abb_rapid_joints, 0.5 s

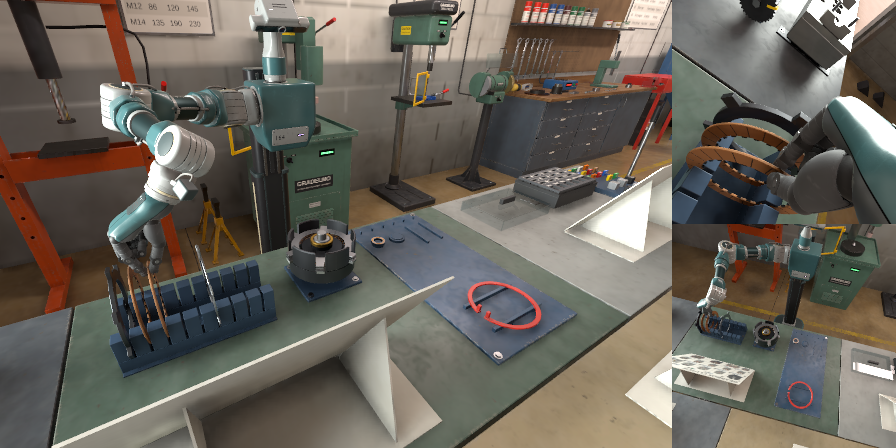R joints 108 56 -113 75 -114 96 -73, 587 -474 159, 0 0 -100, -1 -100 0, 0, tips 15 40 124, 16 53 125, 6 43 71, -10 40 63, -21 39 57. Torso joints 695. Base. Camera 1167 -427 524, -75 45 -49, 50 86 2
MoveAbsJ [107.9,56.0,-113.2,74.9,-113.8,95.6,-72.9], vmax, fine, tool0;
g_MoveTo 0.0;
Set_thumb [15.1,39.6,124.1];
Set_index [16.5,52.6,125.3];
Set_middle [6.4,43.4,71.4];
Set_ring [-9.7,40.3,63.2];
Set_little [-20.9,39.5,56.8];
Set_torso [694.9];
Set_base [0.0,0.0,0.0];

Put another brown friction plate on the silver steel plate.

MoveAbsJ [110.1,55.8,-112.5,74.6,-113.5,97.9,-74.7], vmax, fine, tool0;
Set_thumb [15.9,51.2,120.3];
Set_index [18.2,41.8,121.1];
Set_middle [6.4,43.4,66.0];
Set_ring [-9.6,40.7,58.1];
Set_little [-20.9,39.5,54.0];
